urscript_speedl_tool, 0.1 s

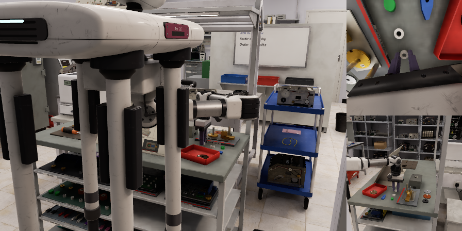R 152 492 1386, 0 100 -1, -42 0 -91, 21. Base. Camera 514, 0 25 97, 100 -1 0

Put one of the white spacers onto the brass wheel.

speedl(in_tool([0.003, -0.003, -0.175, 0.00, 0.00, 0.00]), a=5)
rq_move(255)
set_base([0.000, 0.000, 0.00])
